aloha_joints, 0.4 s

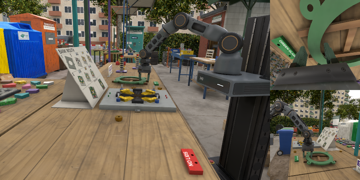R joints 47 60 75 0 44 -115, 439 -401 35, 0 0 -100, 93 -36 0, 52. Torso joints 589. Base. Camera 780 882 302, -20 -94 -26, -98 20 3
[0.815, 1.052, 1.312, 0.004, 0.774, -2.016, 0.55, 0.589, 0.000, 0.000, 0.000]

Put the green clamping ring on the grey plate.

[0.815, 1.066, 1.306, 0.004, 0.766, -2.016, 0.25, 0.589, 0.000, 0.000, 0.000]
